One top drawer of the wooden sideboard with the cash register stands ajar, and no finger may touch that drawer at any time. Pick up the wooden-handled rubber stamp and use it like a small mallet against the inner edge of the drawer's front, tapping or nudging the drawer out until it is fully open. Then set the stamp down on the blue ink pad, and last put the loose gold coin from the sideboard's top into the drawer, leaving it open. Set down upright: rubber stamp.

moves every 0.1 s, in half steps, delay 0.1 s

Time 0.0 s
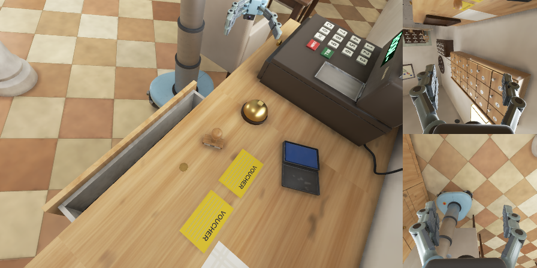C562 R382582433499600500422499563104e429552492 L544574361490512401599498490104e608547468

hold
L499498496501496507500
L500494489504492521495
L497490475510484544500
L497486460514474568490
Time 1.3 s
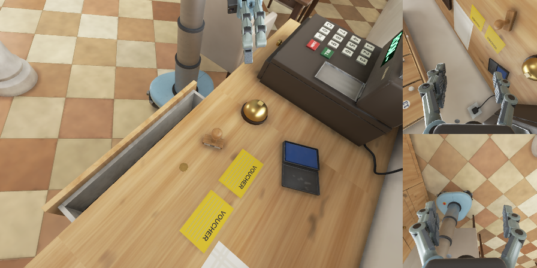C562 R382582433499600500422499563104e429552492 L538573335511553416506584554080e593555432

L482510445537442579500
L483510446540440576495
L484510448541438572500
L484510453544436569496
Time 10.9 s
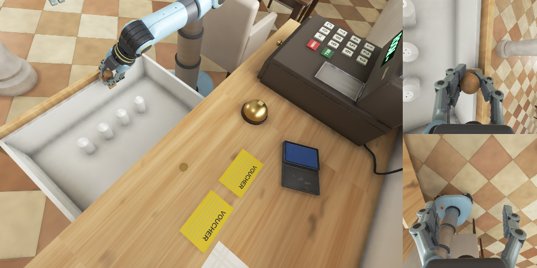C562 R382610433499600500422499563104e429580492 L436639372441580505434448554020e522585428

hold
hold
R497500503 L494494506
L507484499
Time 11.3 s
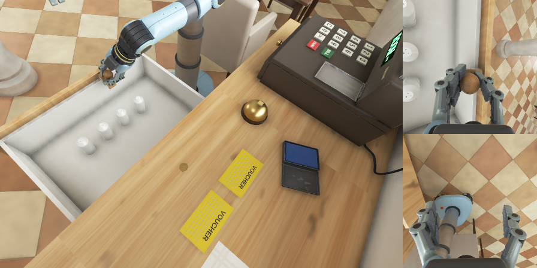C562 R382610433499600500422499563104e429580492 L436639372440580505434447554020e522585428

L533466482
L564454465500498500500
R503498500 L593450452497494494500
R503498497 L612450448497492492500
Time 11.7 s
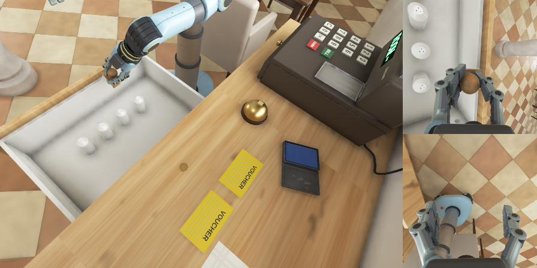C562 R381610433499600500422499563104e429580492 L446631366441580504433448552020e531587425

L620448448496490490500
L622448449496490490500
R500500503 L620448450496492487500
L619448449496492487500
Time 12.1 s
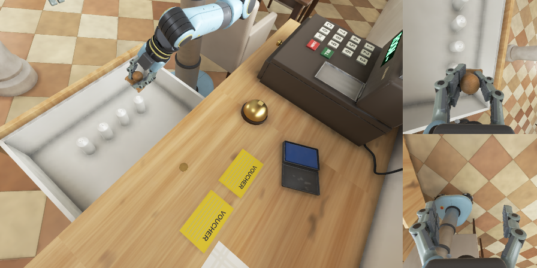C562 R382610433499600500422499563104e429580492 L471620355446584498426454549020e550587418

L620450448496490490500
L623452448496490490500
L626460448496490487500
L626468448496490487500
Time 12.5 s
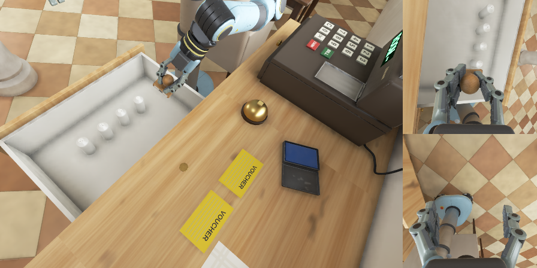C562 R382610433499600500422499563104e429580492 L492612345452588492420461546020e566582411

L626480448494488489500
L629488448493488487500
L630492446494488486500
L630492446494488486500
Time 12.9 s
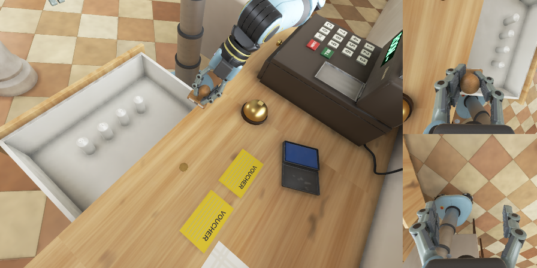C562 R382610433499600500422499563104e429580492 L522608332462591484413471539020e593566403

L630494446493488487500
L629496448493488487500
L629496448494488486500
L629498448494488486500
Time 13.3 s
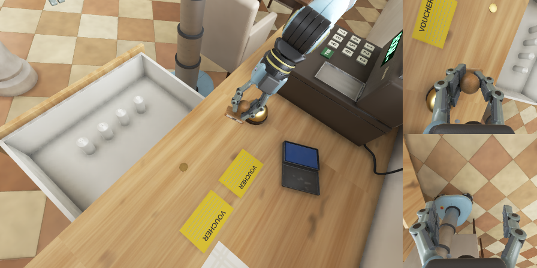C562 R382610433499600500422499563104e429580492 L548608321472593478408480533020e607550401

L630500446493488487500
L629500448493488487500
L623506450494488489500
L615512453496490490500
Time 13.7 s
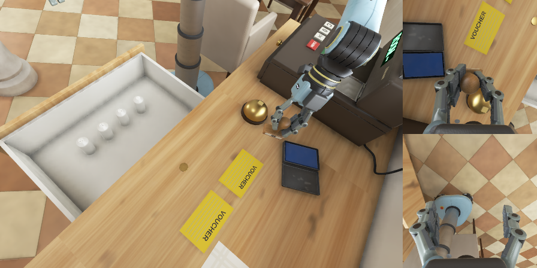C562 R382610433499600500422499563104e429580492 L574608310482594472404489526020e612540399

L600522459497494492500
L585528466497496494500
L561526476499496496500
L540518486
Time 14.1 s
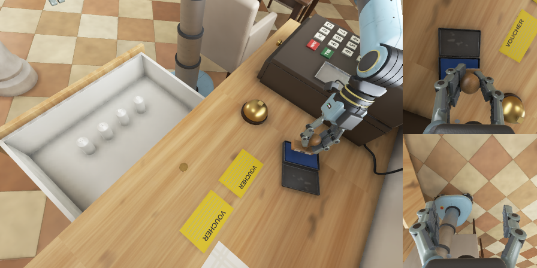C562 R382610433499600500422499563104e429580492 L593613302486594470403492522020e608544397

L517510494
hold
L497500500499500499500
hold
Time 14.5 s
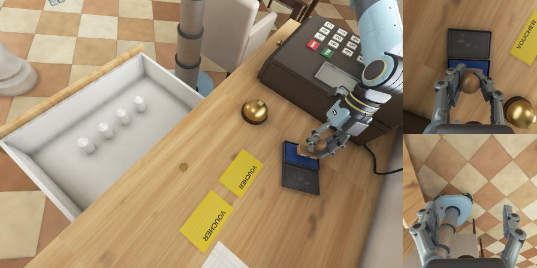C562 R382610433499600500422499563104e429580492 L595614301487594470403494522020e606545396

hold
hold
hold
L499506501
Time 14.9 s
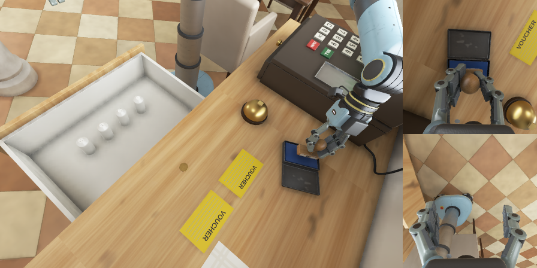C562 R382610433499600500422499563104e429580492 L595614301487594469403494522020e606545397

L499512501
L499520501
L499524501
L499522501
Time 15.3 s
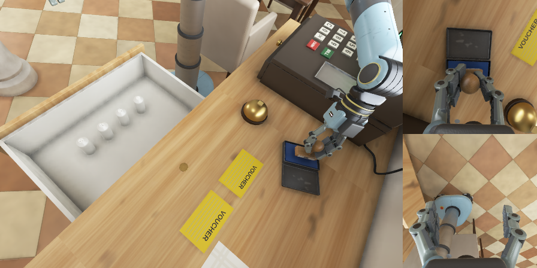C562 R382610433499600500422499563104e429580492 L594618301487594470403494522020e604547396

L500512500501500499523
L500504500
hold
hold
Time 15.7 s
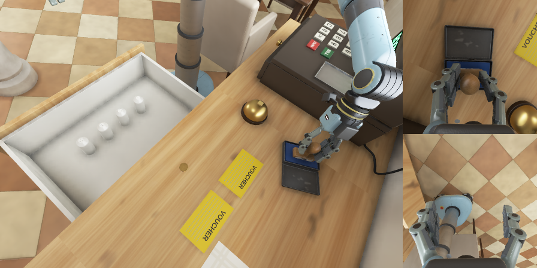C562 R382610433499600500422499563104e429580492 L594620301487595470403494522047e603549396

hold
hold
hold
L501486504
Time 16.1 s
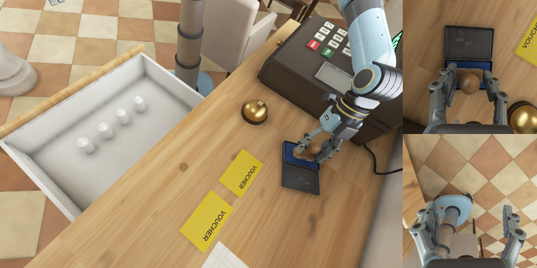C562 R382610433499600500422499563104e429580492 L594620301487595470403494522048e603549396

L503470508500500500503
L500446511
L490430513499502499500
L462424507499506499500
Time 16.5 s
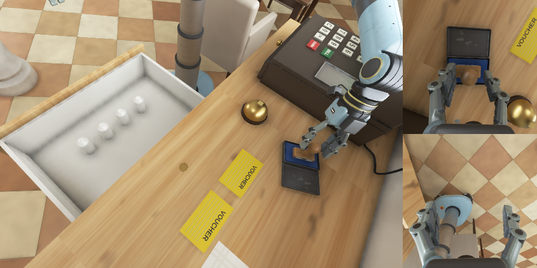C562 R382610433499600500422499563104e429580492 L594610303488594469403495522051e610541398

L429428500497512497500
L400434487497514497500
L383438482497516494496
L374440479497516494500
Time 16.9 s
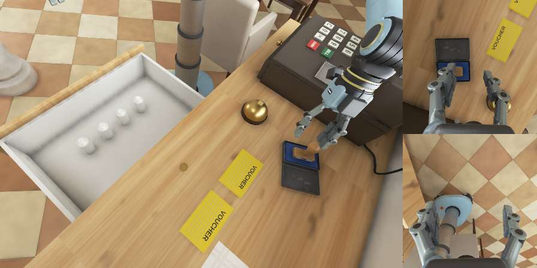C562 R382610433499600500422499563104e429580492 L579598302488594469405498530050e610538396

L374440479496518493500
L374440479494518494500
L374440479494518494497
L376440477496516493500
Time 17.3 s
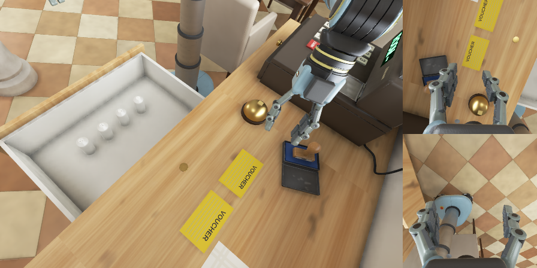C562 R382610433499600500422499563104e429580492 L550584297488594467410504543044e587551387

L376440477496516493500
L374442479496516493500
L376442480494516494497
L380442482494516494500
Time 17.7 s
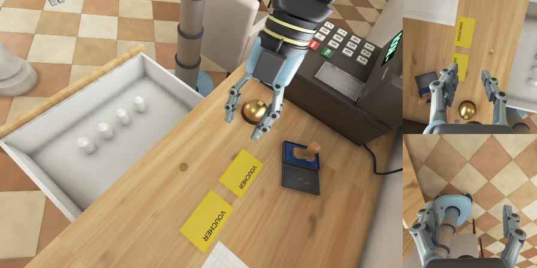C562 R382610433499600500422499563104e429580492 L528573293489593466415509551042e566553381

L391446482497516494500
L415458486497512494500
L443472492497508497500
L475486497
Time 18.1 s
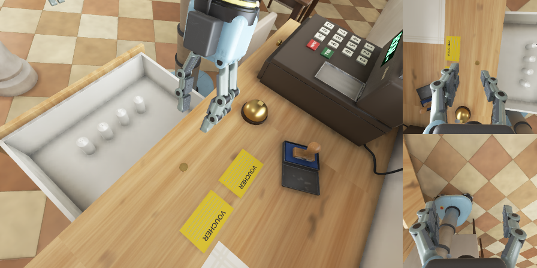C562 R381610433499600500422499563104e429580492 L506563290490593465421514560041e540544377

hold
hold
hold
hold
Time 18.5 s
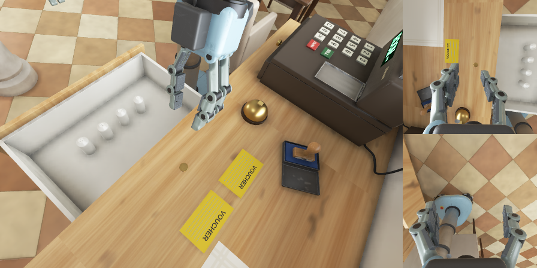C562 R382610433499600500422499563104e429580492 L505562290489593465421514560041e540544377

R500504500 L501506501
R501514501e500514500 L503514500e501516501
R501526501e500528500 L503526500e500528500
R501536501e500540500 L500536500e499540499
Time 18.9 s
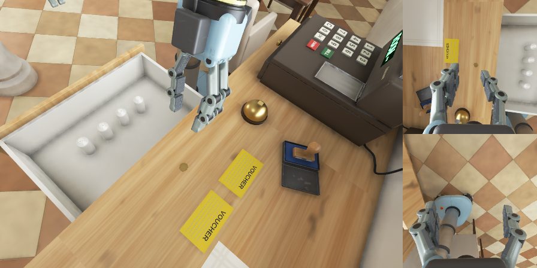C562 R382613433499600500422499563104e429583492 L505566290489593465421514560041e540547377

R500544500e500544500 L500542500e500546500
R500552500e501548501 L500552500e501550501
R500554500e501548501 L501554501e501552501
R500548500e500546500 L500548500e500550500
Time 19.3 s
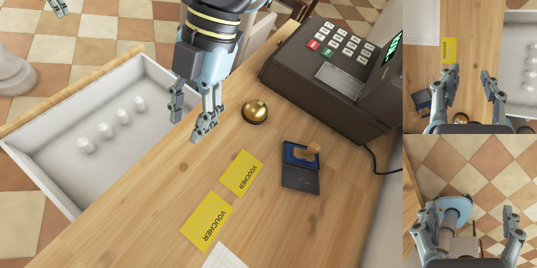C562 R382624433499600500422499563104e429592492 L505576290489593465421514560041e540557377

R500548500e500546500 L500546500e500548500
R500544500e500546500 L500542500e500546500
R501546501e500546500 L501542501e501546499
R501546501e500546500 L501542501e501546499
